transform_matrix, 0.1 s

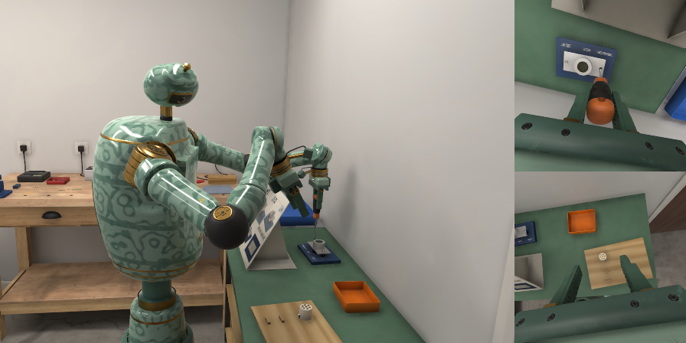R 439 -198 353, 47 12 -88, 25 -97 0, 62. L 578 344 203, 1 1 -100, -19 98 1, 33. Base. Camera 305 -1270 686, 1 98 -21, 100 -1 4
right matrix: 0.850 0.246 0.466 0.439 0.216 -0.969 0.116 -0.198 0.480 0.002 -0.877 0.353; gripper: 0.062
left matrix: -0.982 -0.187 0.010 0.578 -0.186 0.982 0.009 0.344 -0.011 0.007 -1.000 0.203; gripper: 0.033
base: 0.000 0.000 0.000

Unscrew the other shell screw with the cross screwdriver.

right matrix: 0.850 0.246 0.465 0.439 0.216 -0.969 0.116 -0.198 0.480 0.002 -0.877 0.353
left matrix: -0.822 -0.570 0.012 0.578 -0.570 0.822 0.008 0.343 -0.014 0.000 -1.000 0.201; gripper: 0.000
